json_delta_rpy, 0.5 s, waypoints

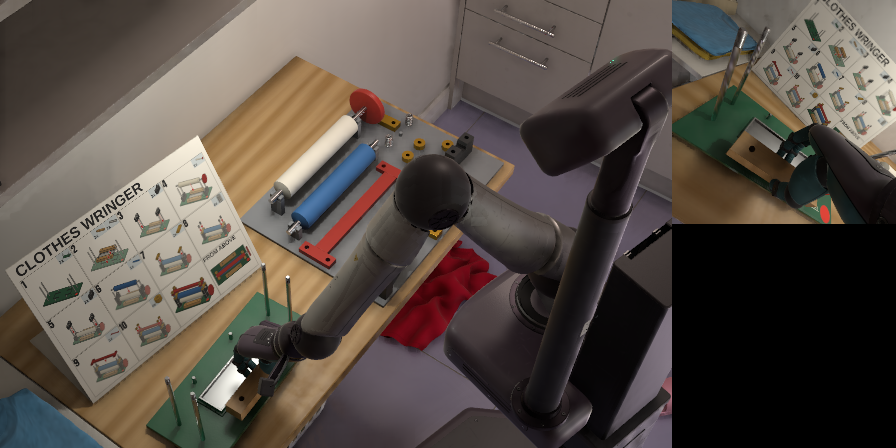R 330 414 61, 0 -1 -100, 94 33 0, 29, tips 15 24 125, 24 67 126, 6 67 125, -10 43 56, -22 41 51. Base. Camera -411 837 1534, 49 -39 -78, -62 -78 0

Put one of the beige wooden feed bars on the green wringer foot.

{"arm": {"position": {"x": 0.7, "y": -0.3, "z": -14.3}, "rotation": {"roll": -0.4, "pitch": -0.4, "yaw": 0.1}, "grip": 0.13, "thumb": {"thumb_x": 2.2, "thumb_y": 27.8, "thumb_z": -9.2}, "index": {"index_x": -1.9, "index_y": -12.2, "index_z": -3.2}, "middle": {"middle_x": -0.1, "middle_y": -12.3, "middle_z": -5.2}, "ring": {"ring_x": -0.1, "ring_y": 0.3, "ring_z": -0.2}, "little": {"little_x": 0.4, "little_y": 0.0, "little_z": 0.0}}, "base": {"forward": -0.5, "left": 0.1, "turn_left": 0.0}}
